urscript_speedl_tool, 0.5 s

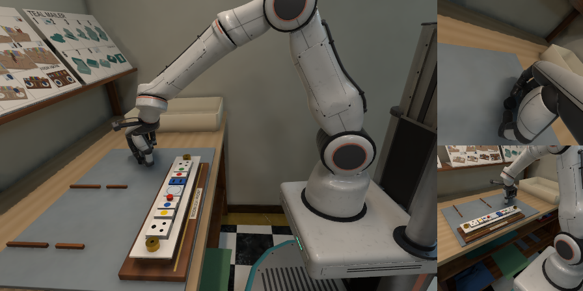R -304 420 734, -1 100 0, -65 0 76, 20, tips 23 38 155, 24 96 156, 9 62 105, -14 57 94, -31 55 85. Base. Camera 429, -3 45 89, 100 6 0

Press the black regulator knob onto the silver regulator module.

speedl(in_tool([0.000, 0.000, 0.000, 0.00, 0.00, 0.00]), a=5)
rq_move(235)
set_thumb([0.002, 0.010, 0.000])
set_index([0.002, -0.020, 0.001])
set_middle([0.000, 0.000, 0.000])
set_ring([0.000, 0.000, 0.000])
set_little([0.000, 0.000, 0.000])
set_base([0.000, 0.000, 0.000])
